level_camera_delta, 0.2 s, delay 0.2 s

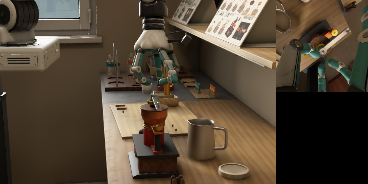R 42 257 1203, 0 98 -21, -99 -2 -10, 28, tips 0 -22 132, 111 -36 130, 13 18 132, -13 17 132, -111 -36 131. Base. Camera 488, 0 22 97, 100 1 0

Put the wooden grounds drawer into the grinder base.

R502491542508452508501i501500499m500500500r500500500l498500498 B500500500
